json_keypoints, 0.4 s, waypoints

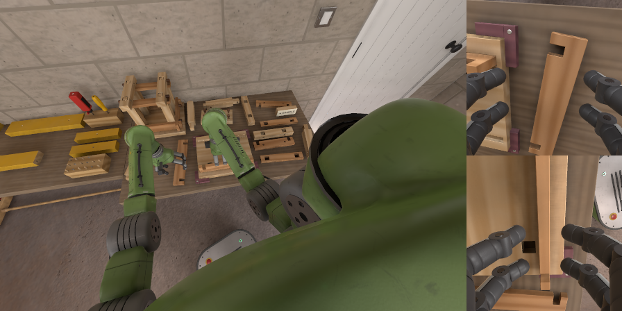R 465 -185 141, 0 0 -100, -94 35 0, 32, tips 19 -24 146, 18 24 146, -18 24 146, -18 -23 146. L 535 16 125, -4 -18 -98, 31 93 -18, 71, tips 18 44 146, 18 -43 146, -18 -44 147, -18 44 146. Base. Head -31 59. Camera 91 -34 834, 44 -26 -86, -51 -86 0
{"right": {"points": [464.4, -184.3, 260.7, 489.2, -193.7, 140.8, 440.4, -175.5, 140.6], "thumb": [18.5, -24.2, 146.3], "index": [18.4, 23.8, 146.4], "middle": [-18.4, 23.8, 146.3], "ring": [-18.4, -23.4, 146.1]}, "left": {"points": [540.5, 37.3, 242.7, 549.4, 58.1, 116.4, 521.1, -26.5, 133.1], "thumb": [18.5, 43.5, 146.0], "index": [18.4, -43.2, 146.1], "middle": [-18.4, -43.7, 146.6], "ring": [-18.4, 44.0, 146.3]}, "base": [0.0, 0.0, 0.000], "head": [-0.537, 1.037]}

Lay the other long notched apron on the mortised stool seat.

{"right": {"points": [464.6, -185.5, 260.4, 489.0, -194.7, 140.4, 440.3, -176.5, 140.3], "thumb": [18.5, -24.3, 146.2], "index": [18.4, 23.4, 146.3], "middle": [-18.4, 23.4, 146.3], "ring": [-18.4, -22.8, 146.1]}, "left": {"points": [580.8, 3.4, 185.7, 601.8, 43.5, 65.7, 560.2, -37.0, 65.7], "thumb": [18.4, 42.8, 146.0], "index": [18.4, -42.8, 146.1], "middle": [-18.4, -44.4, 146.6], "ring": [-18.4, 44.3, 146.3]}}
